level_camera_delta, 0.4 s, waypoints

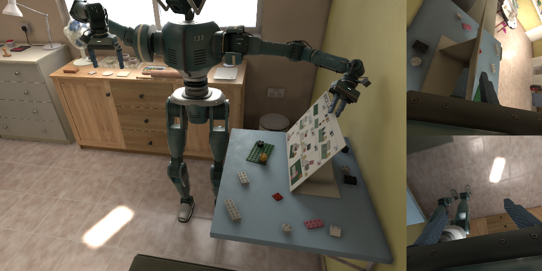R -419 415 1120, 0 100 0, -98 0 20, 110. L 509 598 969, -50 63 -59, -85 -50 17, 22. Base. Camera 862, -3 58 81, 100 4 0

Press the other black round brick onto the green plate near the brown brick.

L500500500500500500496 B500500500
